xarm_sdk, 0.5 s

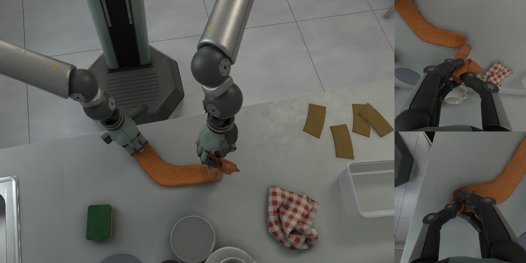R 584 2 827, 18 28 -94, 85 43 29, 0, tips 0 -5 143, 23 0 144, 0 12 148, -23 1 144. L 707 203 980, 22 0 -98, -1 100 -1, 0, tips 0 6 143, 23 -2 144, 0 -12 147, -23 -2 144. Base. Camera 927 49 1786, -34 14 -93, 21 98 7
right.set_servo_cartesian([584.2, 1.7, 827.4, 162.6, -9.5, 119.9])
right.set_gripper_position(0)
right.move_thumb(0.0, -4.5, 142.9)
right.move_index(23.0, 0.0, 143.6)
right.move_middle(0.0, 12.1, 148.0)
right.move_ring(-23.0, 0.8, 143.7)
left.set_servo_cartesian([707.3, 202.6, 980.3, -179.6, 12.6, -179.1])
left.set_gripper_position(0)
left.move_thumb(0.0, 5.6, 142.6)
left.move_index(23.0, -1.6, 144.0)
left.move_middle(0.0, -11.7, 147.4)
left.move_ring(-23.0, -2.1, 144.0)
base.move(0.0, 0.0, 0.0)

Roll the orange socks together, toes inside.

right.set_servo_cartesian([584.2, 1.8, 827.6, 162.7, -9.5, 119.9])
right.move_thumb(0.0, 4.1, 138.7)
right.move_index(23.0, -0.3, 143.2)
right.move_middle(0.0, 0.5, 143.4)
right.move_ring(-23.0, -0.1, 143.3)
left.set_servo_cartesian([698.8, 195.9, 973.6, -179.6, 12.6, -179.1])
left.move_thumb(0.0, -2.0, 139.1)
left.move_index(23.0, -1.2, 143.9)
left.move_middle(0.0, -1.4, 143.6)
left.move_ring(-23.0, -0.9, 143.4)
